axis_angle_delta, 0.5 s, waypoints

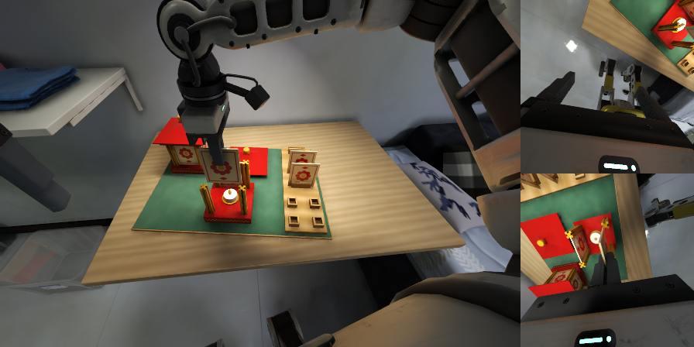R 413 -43 987, 0 -1 -100, -93 37 0, 2. L 287 186 1089, 0 0 -100, 0 -100 0, 110. Base. Head -19 46. Camera 116 -26 1235, 66 -23 -72, -33 -94 0

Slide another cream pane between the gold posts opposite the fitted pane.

right position: -0.2 0.5 -0.6; rotation: 0.84 -0.45 -0.31 0.4; gripper: 0.0
left position: 0.0 -0.1 0.0
base: 0.0 0.0 0.0
